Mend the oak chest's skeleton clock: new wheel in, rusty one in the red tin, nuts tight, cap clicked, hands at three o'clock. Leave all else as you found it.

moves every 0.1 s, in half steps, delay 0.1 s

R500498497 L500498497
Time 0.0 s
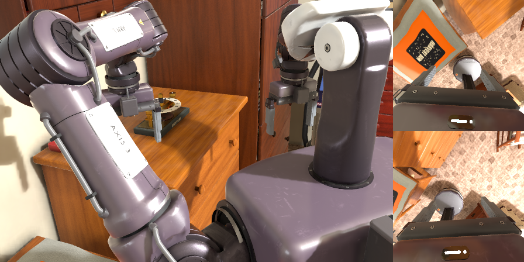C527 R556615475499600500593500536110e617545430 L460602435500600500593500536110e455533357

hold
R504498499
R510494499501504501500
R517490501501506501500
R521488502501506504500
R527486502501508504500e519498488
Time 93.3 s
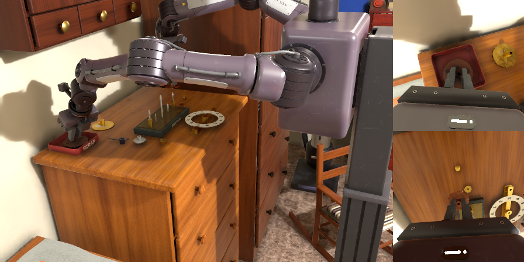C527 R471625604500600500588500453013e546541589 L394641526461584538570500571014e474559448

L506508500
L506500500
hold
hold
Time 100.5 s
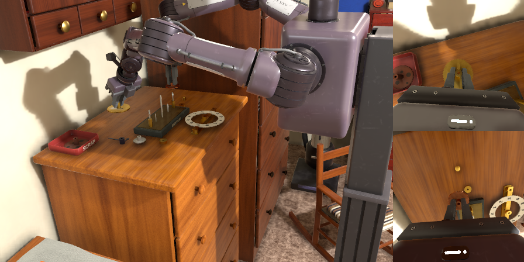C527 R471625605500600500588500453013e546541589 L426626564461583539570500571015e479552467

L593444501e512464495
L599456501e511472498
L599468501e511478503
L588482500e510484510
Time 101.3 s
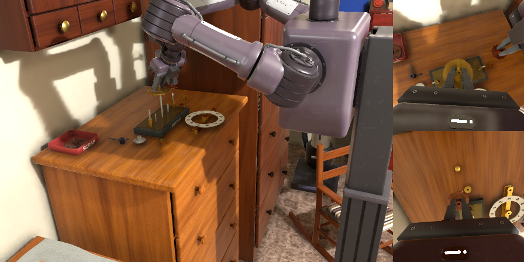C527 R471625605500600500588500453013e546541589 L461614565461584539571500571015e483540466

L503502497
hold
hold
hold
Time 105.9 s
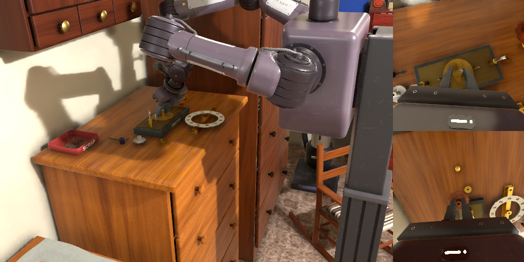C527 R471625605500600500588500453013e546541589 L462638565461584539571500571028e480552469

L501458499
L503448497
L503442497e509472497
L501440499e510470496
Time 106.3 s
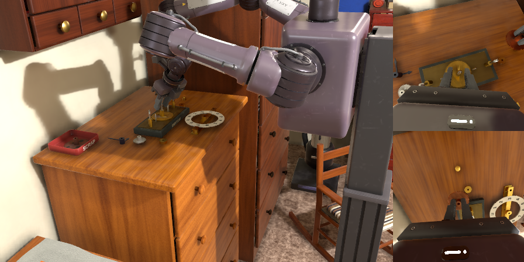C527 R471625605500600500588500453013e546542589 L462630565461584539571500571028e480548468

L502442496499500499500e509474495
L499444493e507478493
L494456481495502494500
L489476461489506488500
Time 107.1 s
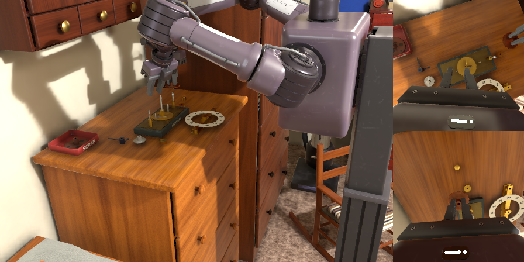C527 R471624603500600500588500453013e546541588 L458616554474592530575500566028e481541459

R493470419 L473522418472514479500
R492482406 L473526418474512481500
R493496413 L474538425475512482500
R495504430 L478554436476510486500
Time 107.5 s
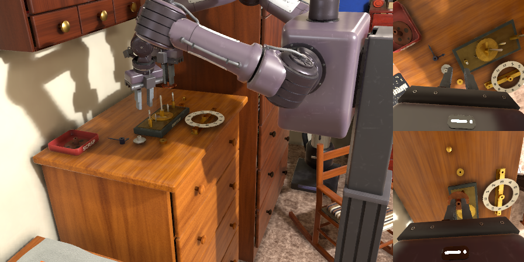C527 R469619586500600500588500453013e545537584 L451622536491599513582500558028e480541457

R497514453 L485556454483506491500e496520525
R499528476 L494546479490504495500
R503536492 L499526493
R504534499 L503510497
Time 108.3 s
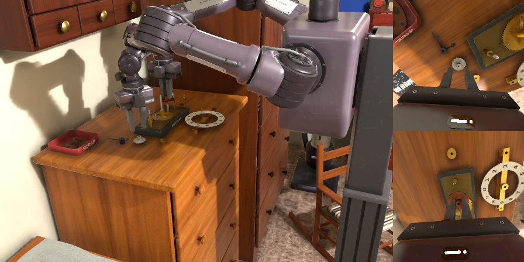C527 R467628575500600500588500453013e542541583 L447634526500600500585500553028e479545460

hold
R504498499
L504500502
hold
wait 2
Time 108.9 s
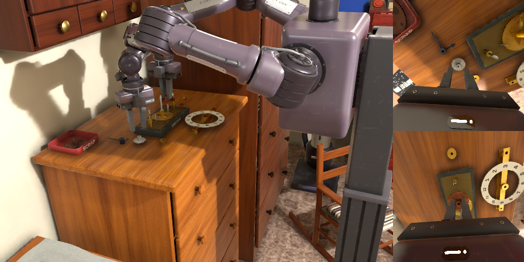C527 R467628575500600500588500453013e542541583 L447635526500600500585500553028e479546460

R503500500
R504504502
R504508502
R504510502
R504510499
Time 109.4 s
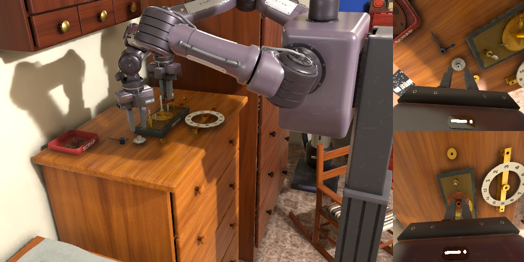C527 R467629575500600500588500453013e542542583 L447635526500600500585500553028e479546460

R504510499
R504510499
R503510500
R503510500
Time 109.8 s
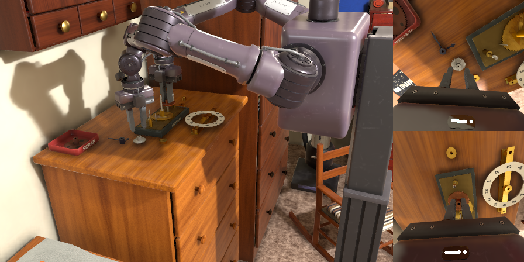C527 R468632575500600500588500453013e541543584 L447635526500600500585500553028e479546460

R503508500
R504508499
R504510499
R504510499
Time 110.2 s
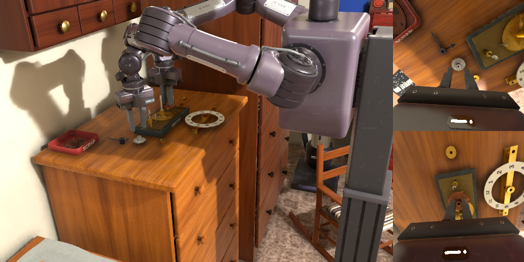C527 R468634575500600500588500453013e541544584 L447635526500600500585500553028e479546460

R503510500
R503510500
R503508500
R504506499
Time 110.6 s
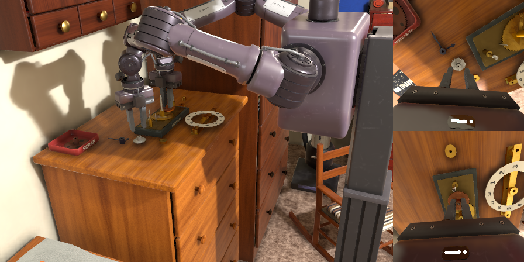C527 R468637575500600500588500453013e541545584 L447635526500600500585500553028e479546460

hold
hold
R503500500500500500523
hold
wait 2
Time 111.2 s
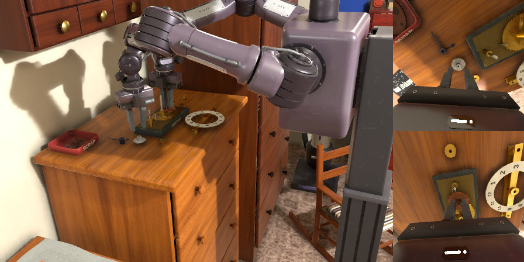C527 R468637575500600500588500453013e541546584 L447634526500600500585500553028e479546460

hold
hold
hold
hold
R504490499 L504502499
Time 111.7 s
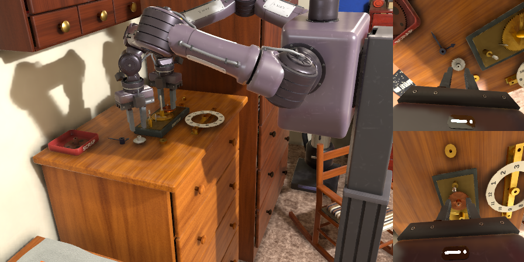C527 R467637576500600500588500453036e541546584 L447635526500600500585500553028e479546460

R504478499 L503512500
R506468497 L501524499
R513460493 L501532499
R529464487500498500500 L503534500
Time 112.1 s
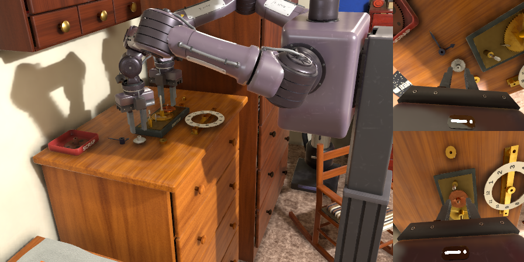C527 R468633575500600500588500453036e541544584 L447637526500600500585500553028e479547460

R546480479500496500500 L504528499
R565496473500496500500 L504516499
R579508465500494500500 L503506500
R586514461500494500500 L503500500
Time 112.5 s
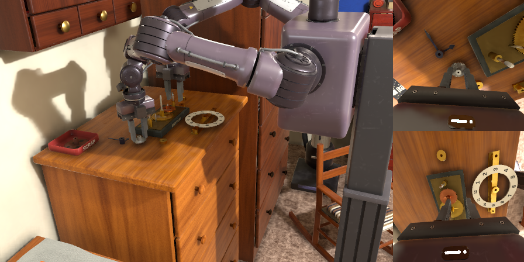C527 R477629571500600500589500455036e548539590 L447644526500600500585500553028e478551461

R589520461499494499500
R579522465499494499500
R565522470501494499500
R545522478
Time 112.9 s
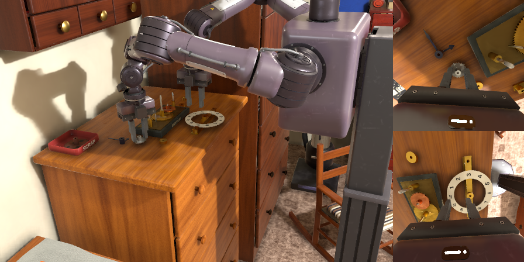C527 R495633563500600500591500460036e557539599 L447644526500600500585500553028e478551461

R524524488
R510518496
R504508499
hold
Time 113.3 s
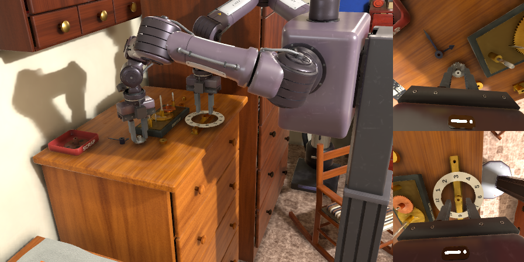C527 R501638561500600501592500461036e558541600 L447644526500600500585500553028e478551461

hold
hold
hold
R500498500
hold
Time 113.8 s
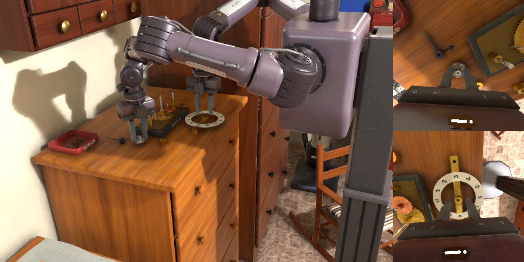C527 R501638561500600501592500461036e558541600 L447644526500600500585500553028e478551461

R501500501
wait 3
L503498497500500500472
hold
hold
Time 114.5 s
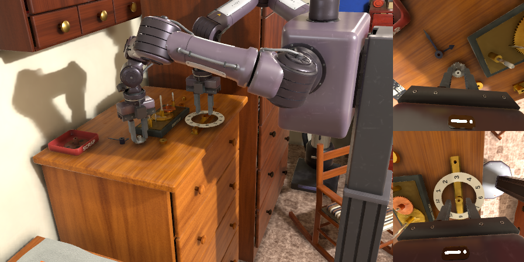C527 R501638561500600501592500461036e558541601 L447644526500600500585500553028e478551461

hold
hold
hold
hold
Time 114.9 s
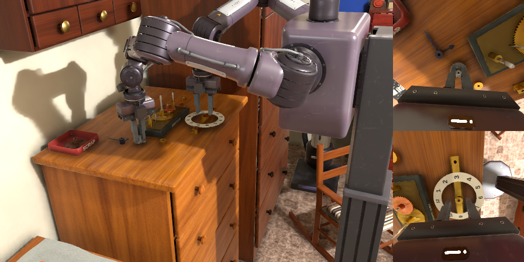C527 R501638561500600501592500461036e558541601 L447644526500600500585500553013e478551461

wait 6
R503508497499498501500 L503482500
R502518496 L504464504
R503530497 L508442514
R504536499 L513428523e522462529
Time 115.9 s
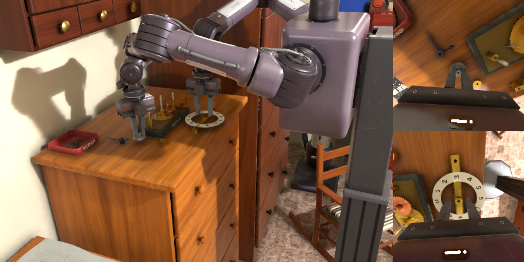C527 R501640561500600500592500462036e557543601 L447640527500600500585500553012e478549461

R503532500e487512495 L520416539e534448545
R503522500 L525414553e540452558
R501510499 L532432566e547464574
L534458575e547484582
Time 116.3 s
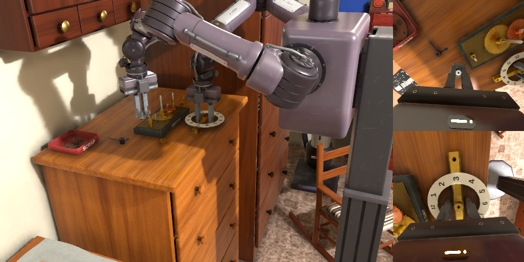C527 R501647561500600500592500462036e555545601 L451623535500600500585500553012e484539468

L533482573e538506579
L529500563e529520569
L520524539e513528546
L511542517e499530525
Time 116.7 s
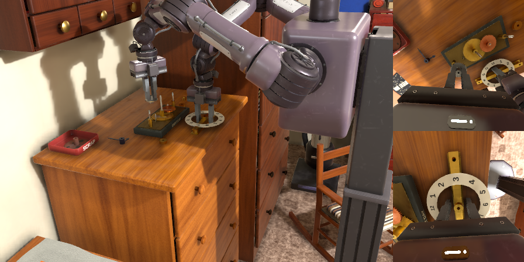C527 R501648561500600500592500462036e555545600 L457618551500600500585500553012e493538484

L504544502
L502536496
L502520496
hold
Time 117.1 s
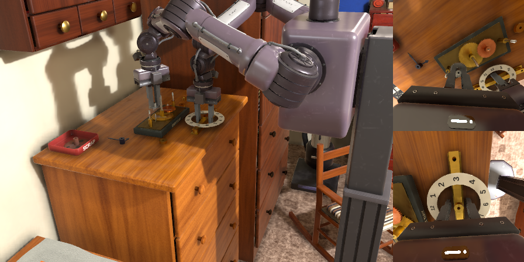C527 R501648561500600500592500462036e555545600 L458627554500600500585500553012e491542486

hold
hold
hold
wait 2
L502498493
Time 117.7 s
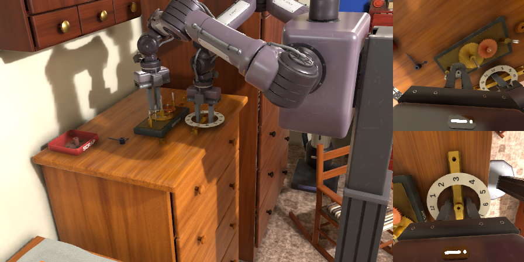C527 R501648561500600500592500462036e555545601 L458628554500600500585500553012e491543486

hold
L502498496
hold
hold
R502500496500500500474
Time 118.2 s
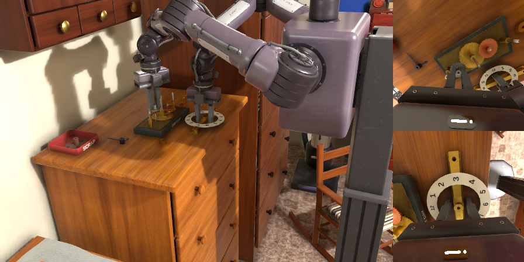C527 R501648561500600500592500462036e555545601 L458628553500600500585500553012e491543485

hold
hold
R501498499
hold
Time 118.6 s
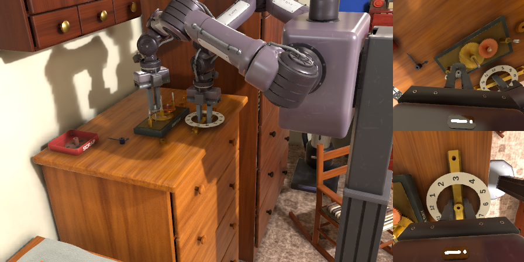C527 R501648560500600500592500462024e555545600 L458628553500600500585500553012e491543485

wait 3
L502502496
L502504496
L503508497
L503508497
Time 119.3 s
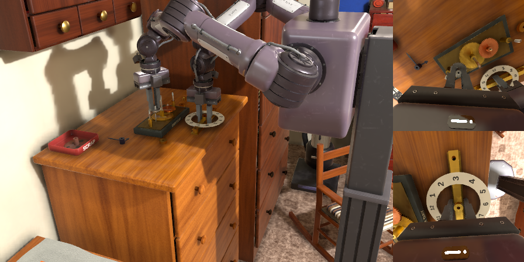C527 R501648560500600500592500462024e555545600 L458629553500600500585500553012e491543485

L503508497
L502508496
L502510496
L502510496
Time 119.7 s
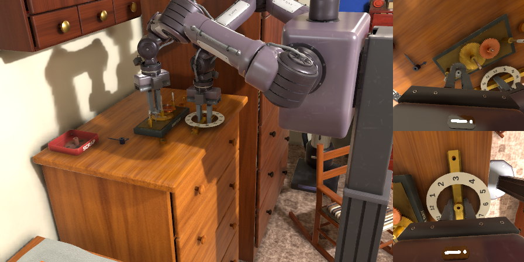C527 R501648560500600500592500462024e555545600 L458631553500600500585500553012e490544485

L502508496
L502508496
L502508496
L502508496
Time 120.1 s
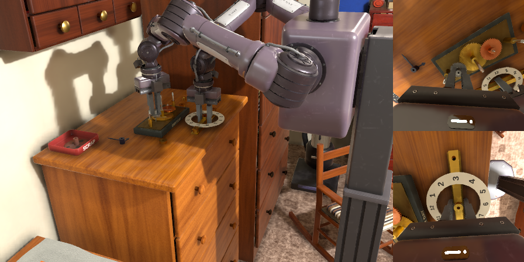C527 R501648561500600500592500462024e555545600 L458633553500600500585500553012e490545485

L502508496
L502510496
L502510496
L502508496
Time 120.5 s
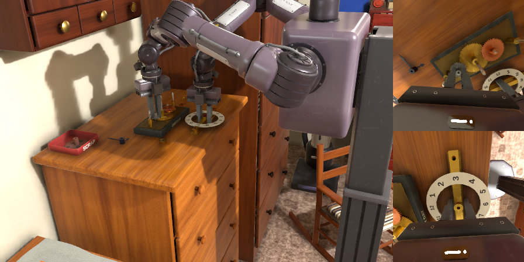C527 R501648561500600500592500462024e555545600 L458635553500600500585500553012e489547486

L502508496
L502508496
L502506496
hold
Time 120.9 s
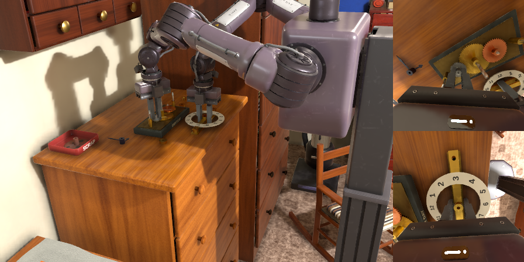C527 R501648561500600500592500462024e555545600 L458637553500600500585500553012e489548486

hold
L502500496500500500522
hold
hold
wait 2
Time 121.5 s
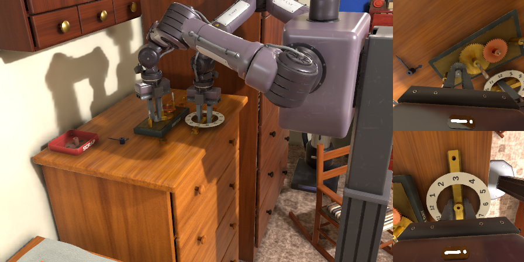C527 R501648561500600500592500462024e555545600 L458638553500600500585500553022e489548486

hold
L503492497
L503478497
L503464497
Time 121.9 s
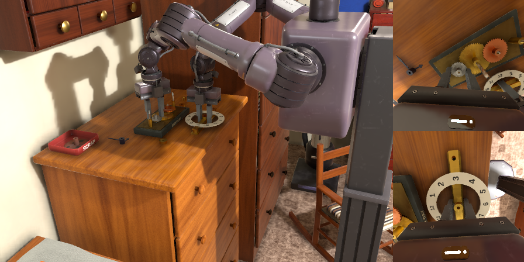C527 R501648561500600500592500462024e555545601 L458637553500600500585500553034e489548486

L502452496
L503448494
L503448492e515474505
L506458480
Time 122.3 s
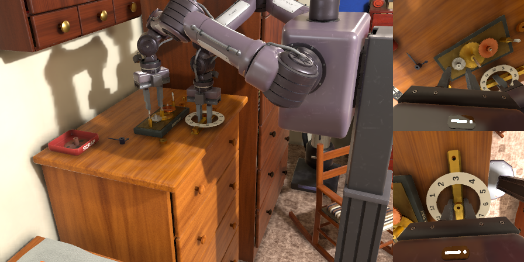C527 R501648561500600500592500462024e555545600 L458627553500600500585500553034e490543485

L510472464500502500500
L513490441500504500500
L520504421500506500500
R500490497 L523516407499506499500
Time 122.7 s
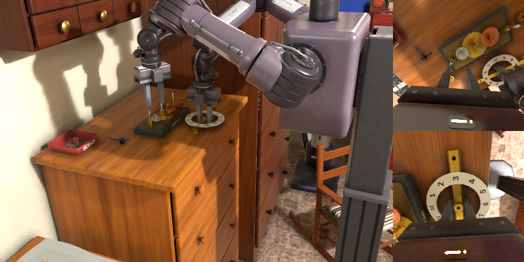C527 R501648561500600500592500462024e555545600 L461622544500600500586500551034e489537477

R500476497 L523522405499506499500e476494413
R494458500 L523526407500506500500
R486442499 L526526410500506500500
R470430500 L522522427
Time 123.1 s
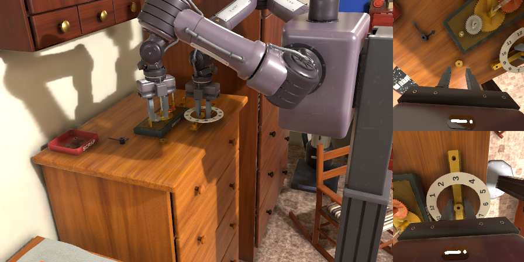C527 R500642561500600500592500462024e556543600 L465627524500600500588500547034e483536456

R450424502 L515516448499504499500
R433422507 L507508472
R426424509 L503502489
R419436510
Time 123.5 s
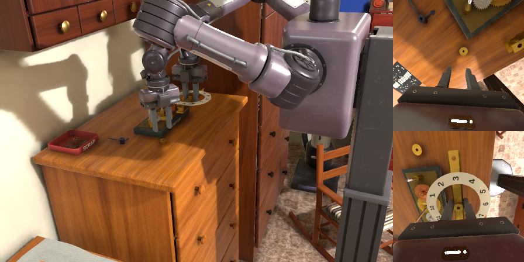C527 R487626562500600500592500462024e554537594 L468630514500600500589500545034e482537445

R411450510e445488423
R415466508e444492413
R426480506e449506419
R449496507e460518442
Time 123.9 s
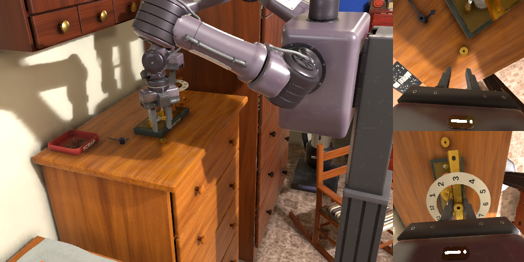C527 R468617563501600500592499462024e544533579 L468630514500600500589500545034e482537445

R474510505 L504498502
R493512504
hold
hold
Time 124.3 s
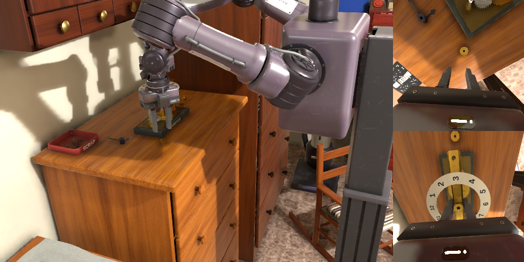C527 R462619564500600500592500462024e539536572 L468630514500600500589500545034e482537445

hold
R504498499
hold
R506498500
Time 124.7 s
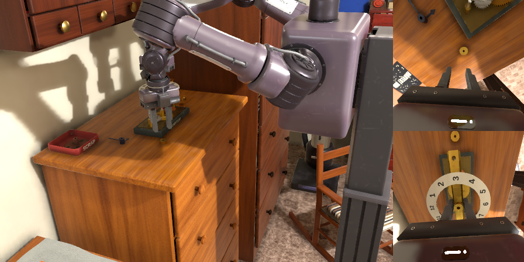C527 R462619564500600500592500462024e539536572 L468630514500600500589500545034e482537445

R508498503 L503498503
R508498503
L504498502
hold
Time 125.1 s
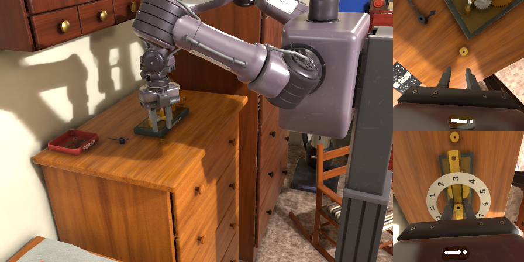C527 R463619564500600500592500462024e539536572 L468630515500600500589500545034e482537445

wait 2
R503502500
R503506500
R506508500500502500500
R506508500
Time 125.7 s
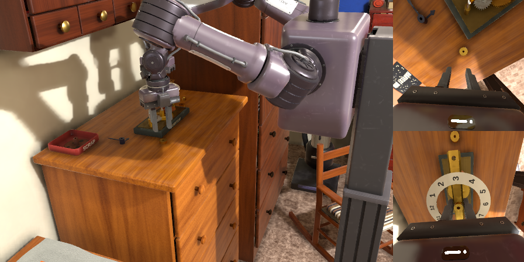C527 R463620564500600500592500462024e539537572 L468630515500600500589500545034e482537445

R504508502500500500500
R504506499
R504506499
R504508499
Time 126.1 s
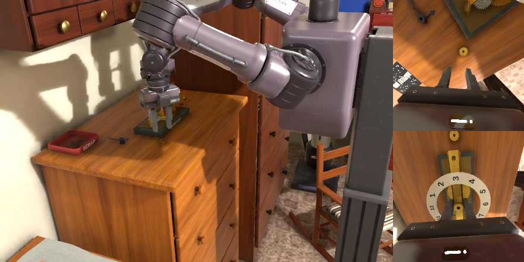C527 R463622564500600500592500461024e538538573 L468630515500600500589500545034e482537445

R506510500
R506508500
R504508502
R503508500
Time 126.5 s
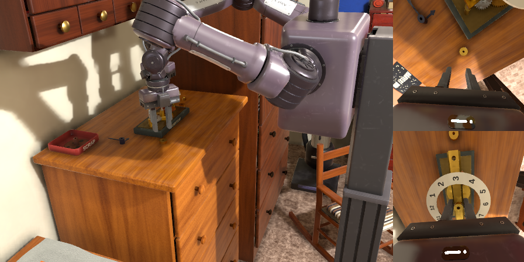C527 R463625564500600500592500461024e538539574 L468630515500600500589500545034e482537445

R503508500
R504508499
R506508500
R506508500
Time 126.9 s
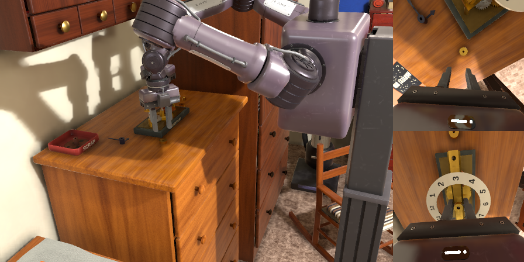C527 R463627564500600500592500461024e538540574 L468630515500600500589500545034e482537445

R503508500
R503508500
R504508499
R506508500
